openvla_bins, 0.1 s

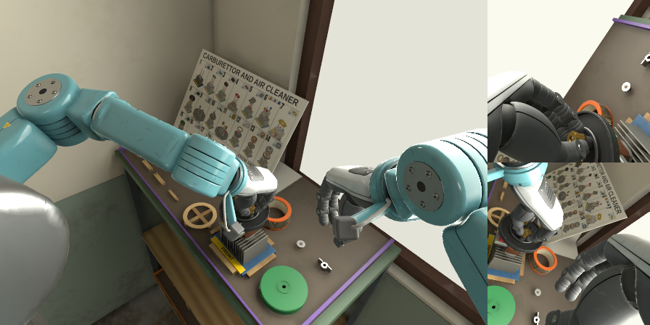R 133 95 448, -4 77 64, -16 -64 75, 22, tips 15 28 125, 24 65 125, 7 66 126. L 14 89 605, -14 59 79, -81 39 -43, 6, tips 17 -37 123, 23 -58 124, 6 -58 124. Base. Camera 620, 4 -77 -64

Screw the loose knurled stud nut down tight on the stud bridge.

128 128 128 128 128 128 60 128 128 128 128 128 128 128 128 128 128 128 128 127 161 155 0 128 128 128 128 128 128 128 128 128 128 128 128
